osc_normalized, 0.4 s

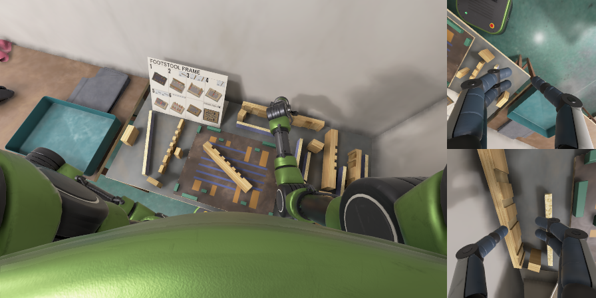R 606 -272 919, 22 -14 -97, -90 36 -25, 44, tips 0 -31 145, 12 30 147, -12 30 147. L 189 501 1113, 0 0 -100, -32 95 0, 33, tips 0 25 145, 12 -24 147, -12 -24 147. Base. Head 0 69. Camera 88 1 1778, 36 0 -93, 0 -100 0

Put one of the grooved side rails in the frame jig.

[0.198, -0.214, -0.121, 0.035, -0.033, 0.092, 0.29, 0.000, 0.000, 0.000, 0.000, 0.000, 0.000, 0.000, 0.000, 0.000, 0.000, -0.002, 0.001, 0.000, 0.000, 0.000, 0.48, 0.000, 0.000, 0.000, 0.000, 0.000, 0.000, 0.000, 0.000, 0.000, 0.000, 0.000, 0.000, 0.000, 0.000]
